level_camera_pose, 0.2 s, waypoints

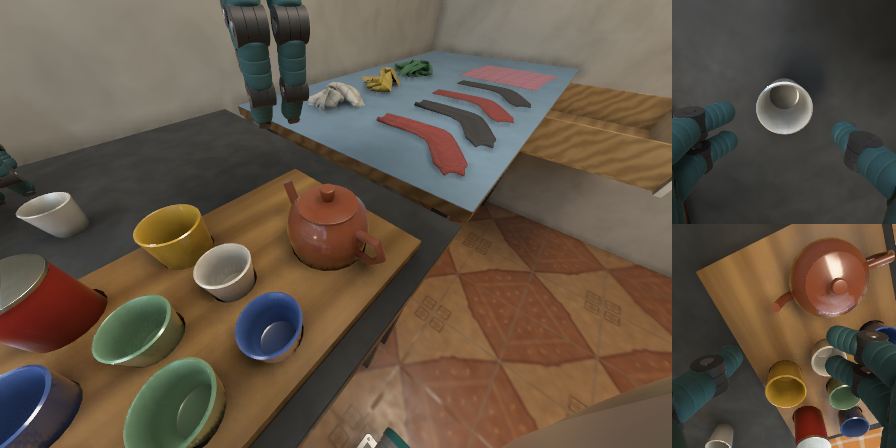R -62 56 215, -1 100 -1, 45 0 -89, 57, tips 0 -38 145, 12 37 146, -12 37 146. L -376 138 217, 0 100 0, -73 0 68, 66, tips 0 42 146, 12 -41 146, -12 -41 147. Base. Head -46 46. Camera 1035, 0 72 70, 100 0 0
R485514304499600499545500411057t500500500i500500500m500500500 L406535304500600500427500568066t500500500i500500500m500500500 B500500500 E500500

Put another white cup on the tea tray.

R485514304499600499545500411058 L406538305500600500427500568066
